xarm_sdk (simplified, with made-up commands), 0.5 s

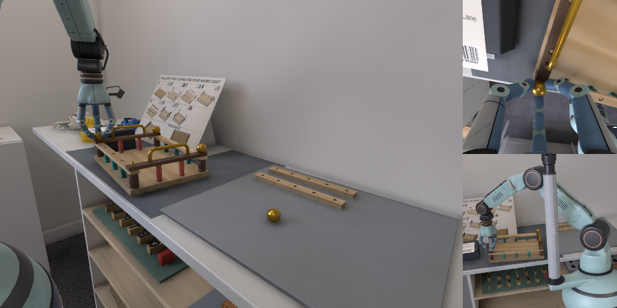R 316 486 93, 0 1 -100, -31 -95 -1, 21, tips 0 -19 147, 15 9 145, -18 8 147. Base. Camera 33 -362 284, 69 66 -30, 70 -71 3
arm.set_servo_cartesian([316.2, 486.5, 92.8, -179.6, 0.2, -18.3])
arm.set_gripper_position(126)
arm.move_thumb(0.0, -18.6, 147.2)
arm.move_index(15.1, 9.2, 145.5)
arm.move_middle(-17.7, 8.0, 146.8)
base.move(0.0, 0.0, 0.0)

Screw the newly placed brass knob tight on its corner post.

arm.set_servo_cartesian([315.6, 486.1, 99.2, -179.7, -0.2, -0.8])
arm.set_gripper_position(167)
arm.move_thumb(0.0, -22.7, 147.4)
arm.move_index(18.6, 11.2, 145.6)
arm.move_middle(-21.3, 9.8, 146.9)
base.move(-0.2, -0.2, 0.0)
